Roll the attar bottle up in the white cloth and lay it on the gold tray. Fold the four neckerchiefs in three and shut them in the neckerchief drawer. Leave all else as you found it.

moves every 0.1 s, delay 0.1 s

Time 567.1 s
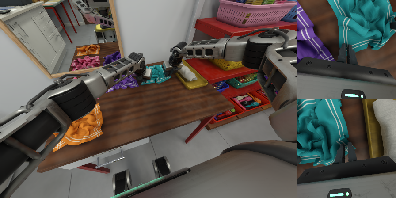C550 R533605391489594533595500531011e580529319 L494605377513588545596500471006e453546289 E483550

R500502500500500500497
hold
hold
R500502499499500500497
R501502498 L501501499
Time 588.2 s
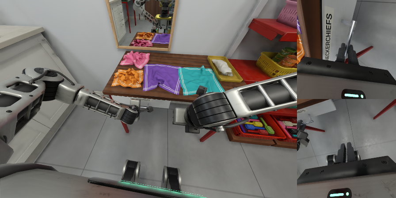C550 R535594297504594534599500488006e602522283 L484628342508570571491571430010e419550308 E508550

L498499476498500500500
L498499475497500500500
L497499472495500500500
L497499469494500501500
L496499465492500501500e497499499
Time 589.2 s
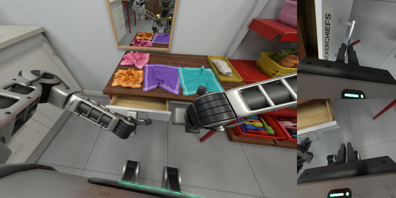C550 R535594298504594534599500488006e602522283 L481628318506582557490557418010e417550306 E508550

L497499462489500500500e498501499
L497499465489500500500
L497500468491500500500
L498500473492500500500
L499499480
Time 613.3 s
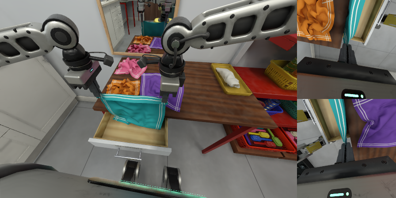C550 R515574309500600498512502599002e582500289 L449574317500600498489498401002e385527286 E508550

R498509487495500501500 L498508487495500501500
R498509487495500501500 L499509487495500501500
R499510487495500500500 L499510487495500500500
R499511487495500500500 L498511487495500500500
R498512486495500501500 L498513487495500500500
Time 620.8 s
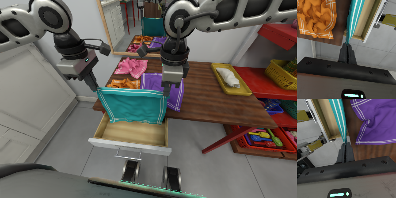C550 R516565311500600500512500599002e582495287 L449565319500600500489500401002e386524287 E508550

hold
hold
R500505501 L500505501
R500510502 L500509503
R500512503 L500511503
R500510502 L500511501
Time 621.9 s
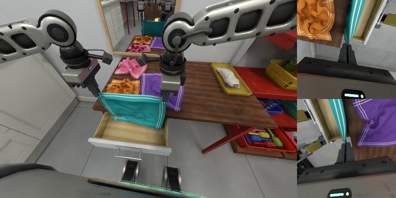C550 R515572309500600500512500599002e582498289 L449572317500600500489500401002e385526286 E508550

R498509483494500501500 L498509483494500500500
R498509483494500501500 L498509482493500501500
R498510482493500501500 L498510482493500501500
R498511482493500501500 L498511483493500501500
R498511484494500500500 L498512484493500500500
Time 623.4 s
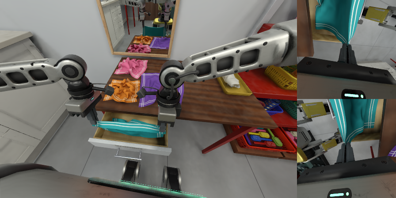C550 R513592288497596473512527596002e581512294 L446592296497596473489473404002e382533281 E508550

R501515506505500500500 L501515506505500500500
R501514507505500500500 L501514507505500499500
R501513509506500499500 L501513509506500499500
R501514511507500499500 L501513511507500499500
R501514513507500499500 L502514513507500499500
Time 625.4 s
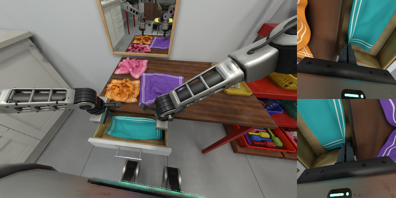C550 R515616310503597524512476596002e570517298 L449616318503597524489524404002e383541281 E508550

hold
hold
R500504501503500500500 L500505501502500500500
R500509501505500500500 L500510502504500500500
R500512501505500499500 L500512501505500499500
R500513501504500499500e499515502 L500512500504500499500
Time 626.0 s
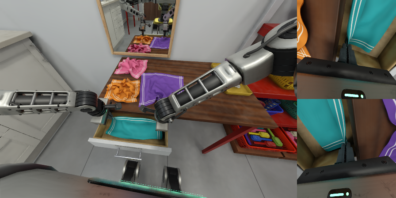C550 R516619310503596528512472595002e569519298 L449619318503596528489528405002e383541280 E508550

R500512498501500500500e502516501 L499512498501500500500
R500512495497500501500e505514500 L500512495497500501500
R499511493494500501500e506513499 L499512492494500501500
R499511491491500501500e504511499 L499511491492500501500
R499511489489500501500e502506500 L499510490489500501500
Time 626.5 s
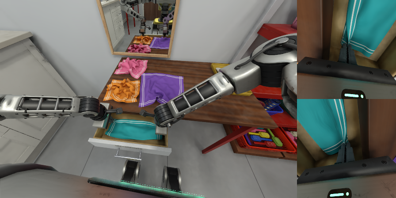C550 R515626307503598522512478597002e570527299 L449626315502597522489523403002e384544281 E508550

R499510489487500502500 L499510490486500501500
R499510490486500502500 L499510490485500501500
R499509492486500502500 L499509491487500502500
R499509494490500501500 L499508493490500501500
hold
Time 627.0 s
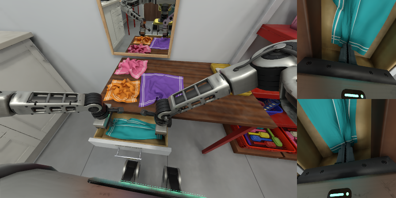C549 R515628304500600505513495599002e571529299 L448628312501600506489506401002e386545285 E508550

L500510496494501501500
R500510497
hold
hold
hold
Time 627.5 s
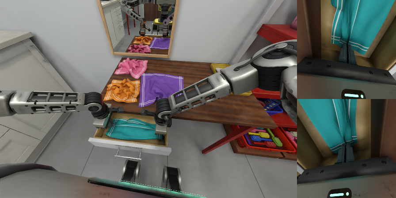C549 R515628304501600505513495599002e571529299 L448628312501600505489505401002e386545285 E508550

hold
L500510497
hold
hold
hold
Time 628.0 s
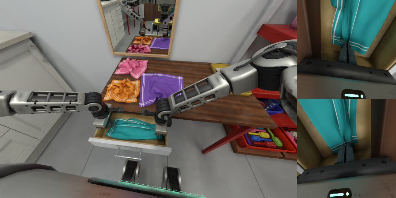C549 R515628304501600505513495599002e571529299 L448628312501600505489505401002e386545285 E508550

hold
R500504498497498501500 L500504498497501500500
R500498498500498500500 L500498498500501500500
R500490499503500500500 L500490499503500500500
R500482501506500500500 L500481500505500500500
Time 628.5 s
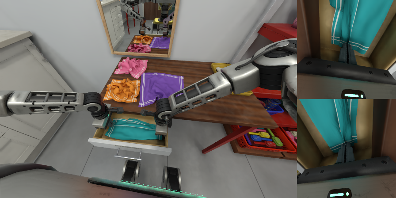C550 R515627303501600505511495599002e571528298 L448627311501600505488505401002e386544283 E508550

R500477501504500499500 L500477501504500500500
R500475500 L500476500
R500472500498500500500 L499473500498500500500
R500470499496500501500 L500470499496500500500
R500468499494500501500e508479495 L500468499495500500500e499486502
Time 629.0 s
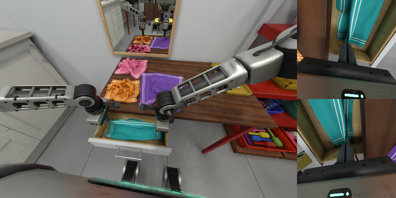C550 R515614303501600508512492599002e574520297 L448614311501600508488508401002e383540281 E508550

R500467498494500500500 L500467499494500501500
R500467497494500500500 L499467498494500501500
R500468496494500500500 L500468496494500501500
R499468495494500501500 L499468494494500501500
R499468493495500501500 L499468492494500501500
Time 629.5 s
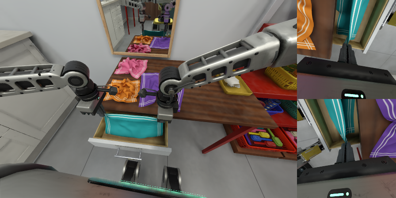C550 R515596302500600498512502599002e578510294 L448596310500600498488498401002e382533281 E508550

R499468490495500501500 L499468490495500500500
R499468489495500500500 L499468489495500500500
R499470489494500500500 L498471489494500501500
R499473489495500500500 L499473490494500501500
R499476491495500501500 L499476491495500501500
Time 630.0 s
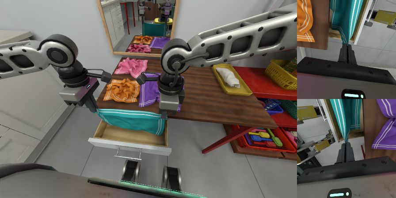C550 R514577296499599488512512599002e583502290 L447578304499599487488487402002e382528281 E508550

R498479491496500501500 L499478492496500501500
R499481492496500500500e501491496 L499481492496500500500
R499482493496500500500e500491496 L499482493496500500500
R499484494496500500500 L499485493497500501500
R499487495 L500487495497500501500
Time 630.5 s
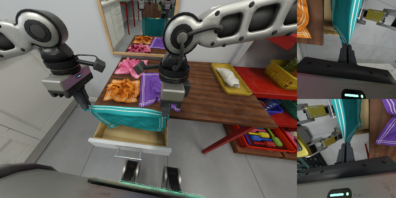C550 R513568292498598481512519597002e584499288 L447568300498598481488481402002e382526282 E508550

R500493497499500500500 L500493497
L500498499
hold
hold
hold
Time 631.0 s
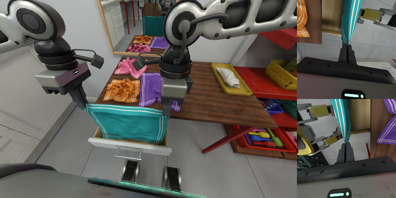C550 R513565291498598480512520597002e584497287 L447565299497598479488479403002e383525282 E508550

hold
hold
hold
hold
hold
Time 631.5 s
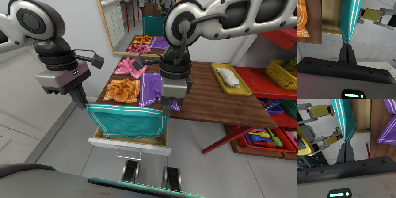C550 R513565291498598480512520597002e584498287 L447565299497598479488479403002e383525282 E508550

hold
R500504498 L500504498
R500508496 L500508497e496500496
R500511496 L499511496e496500495
R500511498 L500511498
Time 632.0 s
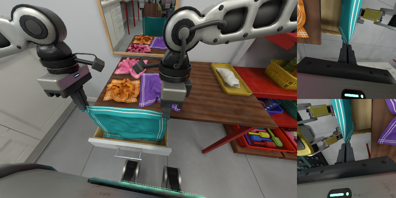C550 R513568290498598480512520597002e584499288 L446568298497598479488479403002e382525281 E508550

R500510502 L500510502501500500500
R500508506502500500500 L501508507502500499500
R501508510503500500500 L501508510503500499500
R502508512504500500500 L501508512504500500500
R502509515505500499500 L502509515506500500500
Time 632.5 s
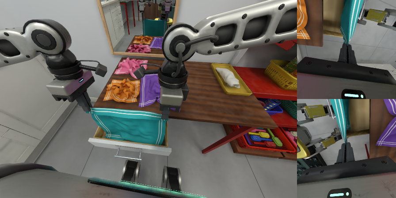C550 R514573293498598483512518598002e583500289 L447573301498598483488483402002e382526281 E508550

R502510517507500499500 L502510516507500499500
R501511517507500499500 L502511516506500499500
R502511516506500500500 L502511516505500499500
R502512516505500500500 L502512516505500499500
R502513515504500499500 L501513515504500500500
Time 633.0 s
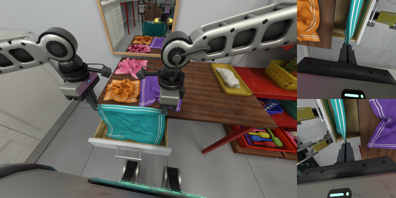C550 R515579302499600494512506599002e582502290 L448579310500600494488494401002e383528283 E508550

R501513514503500499500 L501513515504500500500
R501513514503500500500 L502513514503500500500
R502514512503500500500 L502513512503500499500
R502514510 L501514509
R500513505501500500500 L500514505502500500500
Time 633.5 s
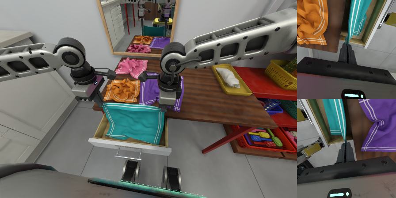C550 R515586308500600499512501599002e581505292 L449586316500600499488499401002e384530284 E508550

R500513502 L500513502501500500500
R500514497500500500500 L500513497499500500500
R499514494499500500500e497504502 L500513494498500500500
R499513492497500500500e497504502 L499513492497500500500e500501499
R499512491496500500500 L499513491497500501500
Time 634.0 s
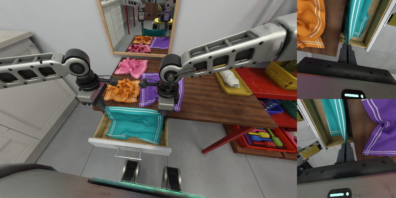C550 R515593307500600497512503599002e579509294 L449593315500600497488497401002e384533284 E508550

R499512489496500501500 L499512489496500501500
R499512487495500501500 L499512487495500500500
R499512486495500501500 L498511486495499500500
R498512485494500501500 L498512485494500501500
R498511485494500501500 L498512485494500501500
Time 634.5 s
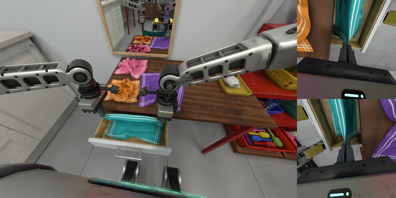C550 R514600300498599488512512599002e579514295 L448600308499599488488488401002e384534284 E508550

R498511486494500500500 L498511486494500501500
R498511486495500500500 L498511486495500500500
R498512487495500501500 L499511487495500500500
R499512487495500501500 L499512487495500501500
R499512488495500501500 L499512488495500501500
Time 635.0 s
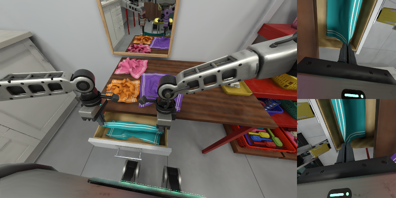C550 R513606293497598479511522597002e579520296 L447606301497598479489479403002e384537283 E508550

R499511488495500500500 L499511488495500500500
R499511489495500500500 L499511489495500500500
R499509490496500500500 L498510490496500501500
R499507492497500501500 L499508492497500501500
R499504495 L499504495
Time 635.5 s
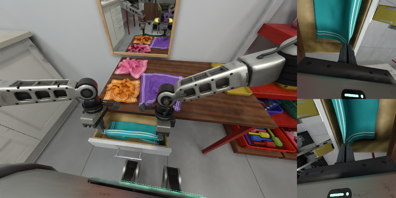C550 R513611288497596471511529595002e578524296 L446611296496596472489472405002e384539283 E508550

hold
hold
hold
R500505501501500500500 L501504501
R500510501 L501509501501500500500
R501513501502500499500 L500513501502500499500
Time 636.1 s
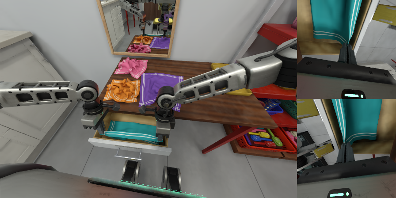C550 R513614287496596472511529595002e578526297 L446613295496596472489471405002e385540283 E508550

R501513502503500499500 L500514502503500499500
R500513503504500500500 L500514503504500500500
R500513504505500500500 L500513503505500500500
R500512505507500499500 L501512505507500499500
R501511507509500499500e492497503 L501511508509500499500
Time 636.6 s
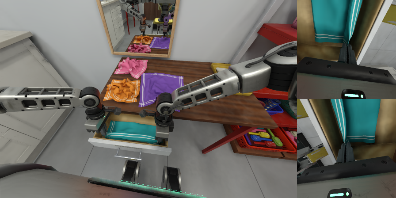C550 R513620289497598478511522597002e576528297 L446620296497598478489478403002e385542283 E508550

R501510510511500499500e492495503 L501510510511500499500
R501508512511500499500e493496502 L501508511511500498500
R501506512511500499500e492496502 L501506512511500498500
R502505513511500499500 L501504513511500499500
R502503513510500499500 L502503513510500499500
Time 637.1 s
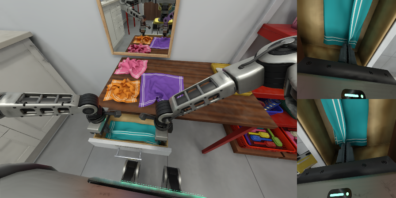C550 R514625295500600500512500599002e571527298 L447625303500600500488500401002e384543281 E508550

R502503511508500499500 L502503511508500499500
R500501507505500499500 L501501506
hold
L500500501501500500500
hold
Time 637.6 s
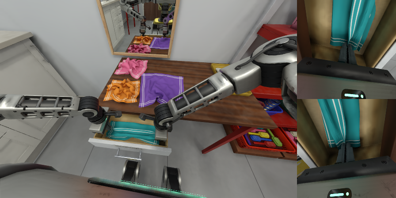C550 R514626298501600507512493599002e570527299 L447626306501600507488507401002e384544281 E508550

L500500500
R501500500500500500510 L500500500500500500510
R501499501 L500499501
R501499503500500500521 L500499503500500500511
R500498504501500500500 L501498504501500500500
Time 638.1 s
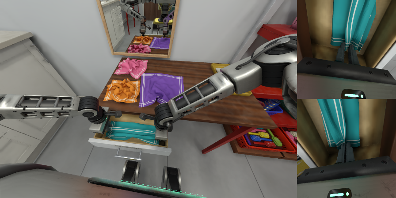C550 R514626298501600507512493599002e570526299 L447626306501600507488507401023e384544281 E508550

R500497505502500500500 L501497505502500500500
R500496507503500500500 L501496508503500499500
R501494510505500499500 L501494510504500499500
R501492511506500499500 L501492511506500499500
R501489510506500499500 L501489509506500500500
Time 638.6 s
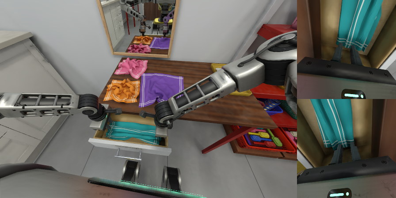C550 R515624302502599513512487598023e570525298 L448624310502599512488512401023e384543281 E508550

R501484506 L500485506
R500480501500500500500 L500480502
R500475499498500500500 L500475499499500500500
R500472498497500501500e506478495 L500472498497500500500
R500468499496500501500e508476493 L500468499496500500500
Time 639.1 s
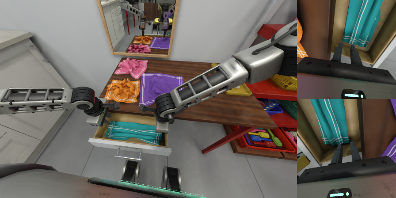C550 R515611304502599515512485598023e573515297 L448612312502599515489515402023e382539279 E508550

R500467499496500500500 L500467499495500501500e498486502
R500468500495500500500 L500468499495500501500
R500471500495500501500 L500471500495500501500
R500483500 L500483500
R500494500
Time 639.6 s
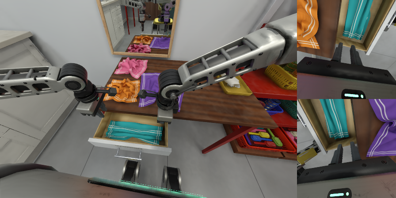C550 R515596304500600507512493599023e578506293 L448596312501600507488507401023e382533280 E508550

L500500500
hold
R499502500500500499494 L501502500501500500494
R495511497505500499500 L503511497505500499500
R491522495511500499491 L507522493511500499492
R489530492515500498500 L509530490515500498500
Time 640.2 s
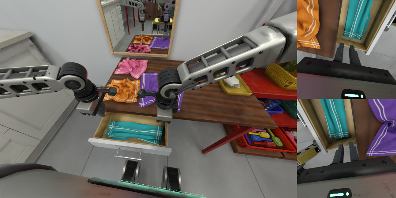C550 R514598303501599510512490599017e575507294 L449598311501599510488510401017e381534280 E508550

R487533492517500498493 L511533489517500498491
R487533492517500498500 L511533490517500498500
R489532493516500499500 L510531491516500498500
R492527496512500499500 L506527495512500498500
R495522498508500500500e485529502 L504522498509501499500
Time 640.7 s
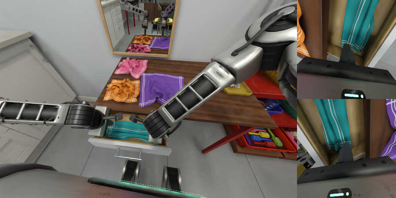C550 R508616299505592540510460591000e554521300 L454616305504592540490540409000e383546279 E508550

R499519501506500500500e497528502 L502519501506501499500
R501518503504500500500e500525500 L501517503504500499500e501506500
R501516504503500499500e499518500 L499516505503500500500e504506503
R501514504502500499500e502518499 L500514504502500500500
R500513504502500500500e505518499 L501512504502500500500
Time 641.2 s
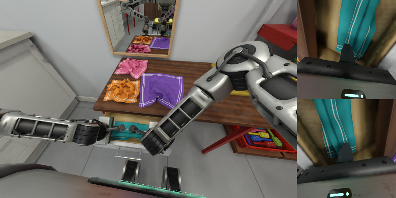C550 R507625300506588548510452587000e553531300 L455625306506588547490548413000e385550279 E508550

R501515505e503520498 L500516505
R501515506e499518498 L500516506504499500500
hold
L500513507507499499500
hold
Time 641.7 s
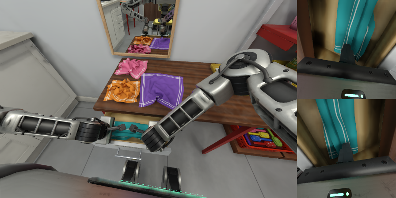C549 R507627300505590543510457590000e557534301 L455626306506590543489544411000e385550281 E508550

hold
R502511511 L500513511
R502511514 L501512514
R503511517 L501512517
R503511518 L501512519
